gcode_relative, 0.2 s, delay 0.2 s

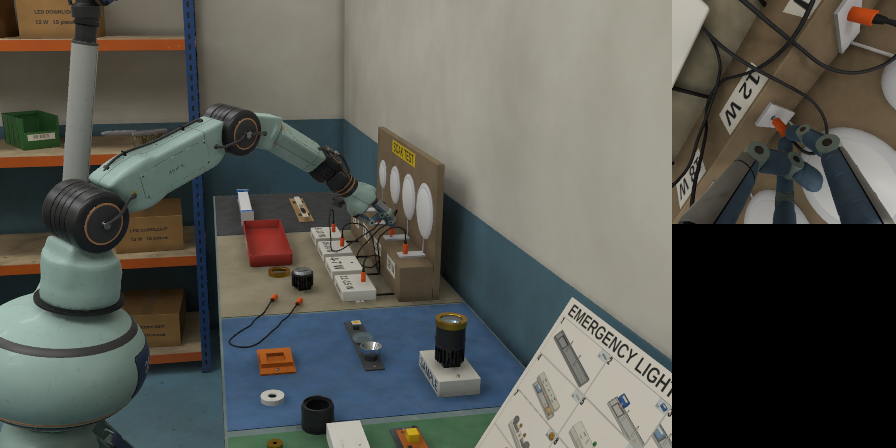R 669 461 133, 71 12 -70, 69 11 72, 17, tips 0 28 101, 6 7 148, -10 7 147. Base. Camera 180 -1383 673, 18 95 -27, 98 -19 0

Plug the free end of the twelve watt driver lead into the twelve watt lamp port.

G91 G1 X-1.0 Y-0.7 Z-4.6 A0.0 B0.0 C0.0 S5.1
M100 (middle) 1.0 -0.5 -0.2
